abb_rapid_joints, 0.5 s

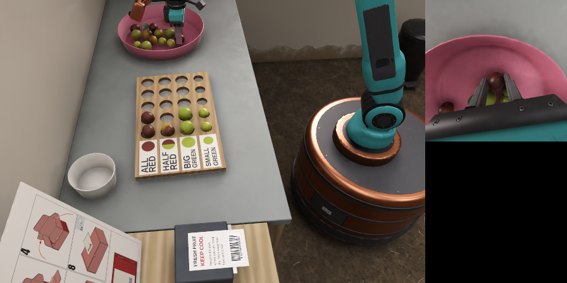R joints 13 19 89 0 71 -13, 816 -173 28, 0 0 -100, 0 100 0, 35. Camera 703 902 721, -1 -64 -77, -100 1 0
MoveAbsJ [12.9,19.1,89.4,0.0,71.4,-12.8], vmax, fine, tool0;
g_MoveTo 35.2;

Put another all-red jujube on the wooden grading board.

MoveAbsJ [9.5,18.1,84.1,0.0,77.6,-9.4], vmax, fine, tool0;
g_MoveTo 32.4;
